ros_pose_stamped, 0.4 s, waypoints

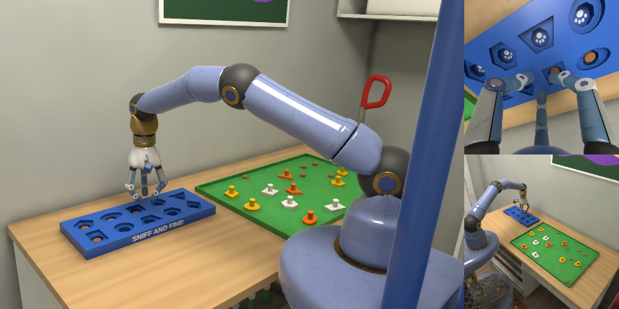R 655 168 70, 0 0 -100, 83 55 0, 28, tips 0 -23 146, 18 11 146, -19 11 146. Base. Camera -250 716 553, 68 -66 -32, -68 -73 5
pose: {position: {x: 0.6551, y: 0.1683, z: 0.0699}, orientation: {x: 0.473, y: 0.881, z: 0.000, w: 0.002}}
gripper: {position: 0.0285}
thumb: {thumb_x: 0.0000, thumb_y: -0.0228, thumb_z: 0.1460}
index: {index_x: 0.0185, index_y: 0.0109, index_z: 0.1458}
middle: {middle_x: -0.0194, middle_y: 0.0112, middle_z: 0.1456}
base: {forward: 0.0000, left: 0.0000, turn_left: 0.000}

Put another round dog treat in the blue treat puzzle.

pose: {position: {x: 0.6551, y: 0.1676, z: 0.0701}, orientation: {x: 0.473, y: 0.881, z: 0.001, w: 0.002}}
gripper: {position: 0.0322}
thumb: {thumb_x: 0.0000, thumb_y: -0.0244, thumb_z: 0.1469}
index: {index_x: 0.0209, index_y: 0.0123, index_z: 0.1470}
middle: {middle_x: -0.0208, middle_y: 0.0119, middle_z: 0.1467}
base: {forward: -0.0001, left: -0.0905, turn_left: -0.004}
